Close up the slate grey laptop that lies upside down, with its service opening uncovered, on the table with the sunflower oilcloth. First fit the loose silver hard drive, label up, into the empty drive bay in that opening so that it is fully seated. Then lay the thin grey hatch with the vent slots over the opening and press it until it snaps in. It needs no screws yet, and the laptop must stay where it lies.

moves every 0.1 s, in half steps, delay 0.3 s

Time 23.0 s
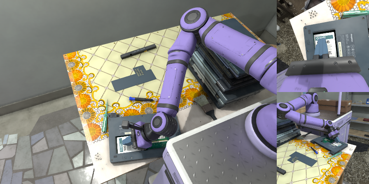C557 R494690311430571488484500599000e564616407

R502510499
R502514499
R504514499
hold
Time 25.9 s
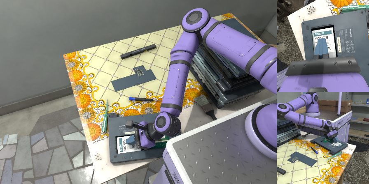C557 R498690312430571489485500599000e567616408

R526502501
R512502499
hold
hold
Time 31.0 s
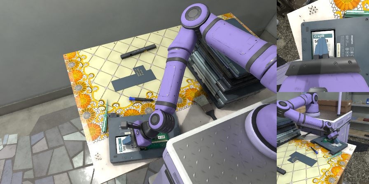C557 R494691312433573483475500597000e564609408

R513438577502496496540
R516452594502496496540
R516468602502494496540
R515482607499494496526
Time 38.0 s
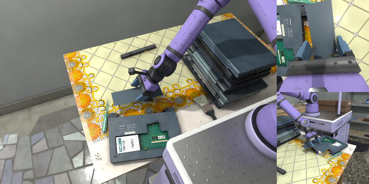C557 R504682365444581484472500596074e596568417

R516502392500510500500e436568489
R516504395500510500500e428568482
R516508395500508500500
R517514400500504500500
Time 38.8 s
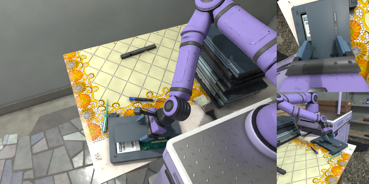C557 R510684320442581491485500599074e575597414

R504514495
R503508498
R503504498
hold
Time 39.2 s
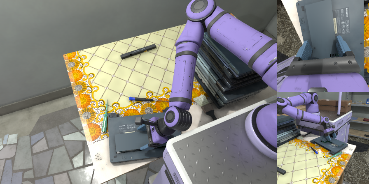C557 R510688315442581491485500599074e568606410

hold
hold
R502506499
R502512496
R502512496
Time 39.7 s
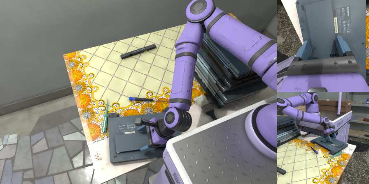C557 R511688315442581491485500599074e568606410

R502510499
R502508499
hold
R503502498
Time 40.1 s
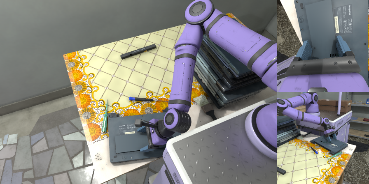C557 R510690314442581491485500599074e568608410

hold
hold
R503500498500502500510
hold
hold
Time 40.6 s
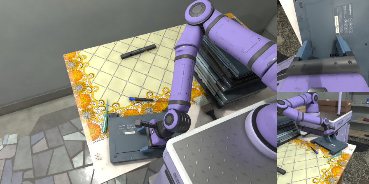C557 R510691314442581491485500599074e568609410

hold
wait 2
R502498499
R502490499
R502486496500496503460
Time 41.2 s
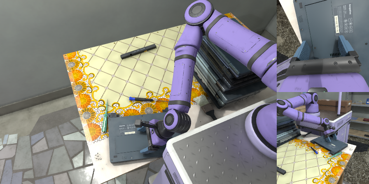C557 R510691314442581492486500599084e568609409

R498488494499490506460
R493492490497484510460
R489494488497480512460
R488496487498478514463
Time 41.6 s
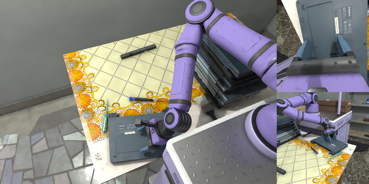C557 R510689314441580490484500599066e568607410

R488498484498476514500
R488502484497480510500
R490506485497490507500
R492510489
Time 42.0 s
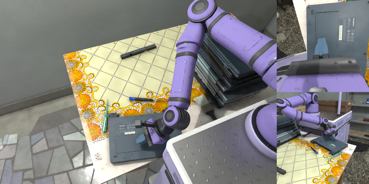C557 R507687311437574479469500595000e570607411

R497512492
R500512497
R502510499
R502508499
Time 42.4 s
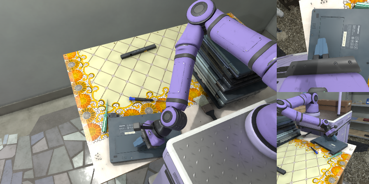C557 R505689309435572474463500593000e570609411

R503508498
R502506499
R499506498
R498506497
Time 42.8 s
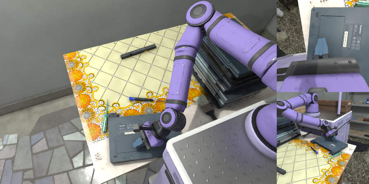C557 R504691309435572474463500593000e570611410

hold
R497504495
R497504492
R499506491
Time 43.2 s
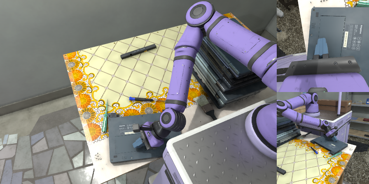C557 R504691309435572474463500593000e570611410

R501506492
hold
R504508495
R502510496
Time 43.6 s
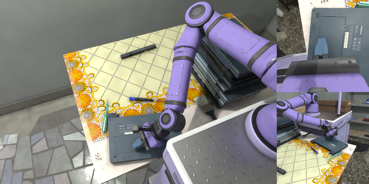C557 R504691308435572474463500593000e568611410

hold
R503506498
R503498498
R503494498
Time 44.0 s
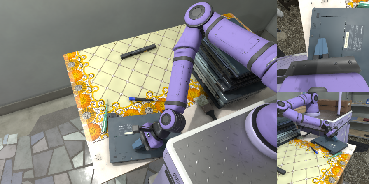C557 R504691308435571474463499593000e568611410

R503494498
hold
hold
hold
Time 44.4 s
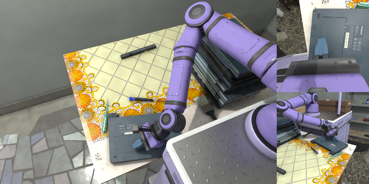C557 R504690308435572474463500593000e568611410

R503486500500500500540
R502470506500500500540
R501450512500500500540
R498434518500500500540
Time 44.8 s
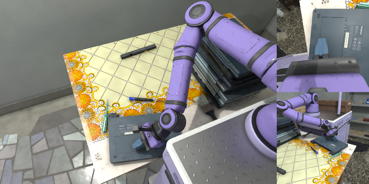C557 R504689308435572474463500593000e568610410

R499428526500498500540
R498430528500498500533
R499442526
R501458519
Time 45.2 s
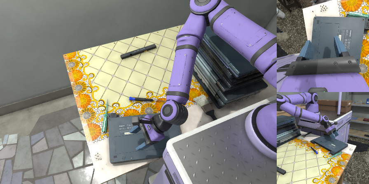C557 R503677311435572474463500593072e570599411

R499474513
R500484507
R501494504
R503498500
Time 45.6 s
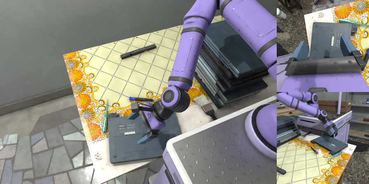C557 R503666317436572474462500593094e575582413

hold
hold
hold
hold
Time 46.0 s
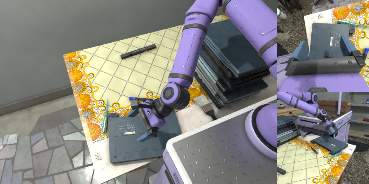C557 R503664318436572474462500593094e576579413

hold
hold
hold
hold
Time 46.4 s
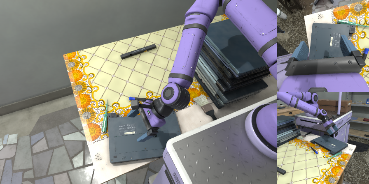C557 R503664318436572474462500593094e576579413

hold
hold
hold
hold
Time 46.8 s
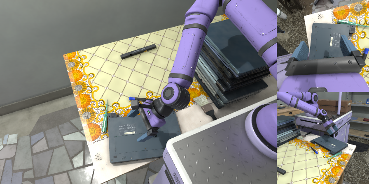C557 R503664318436572474462500593094e576579413

done
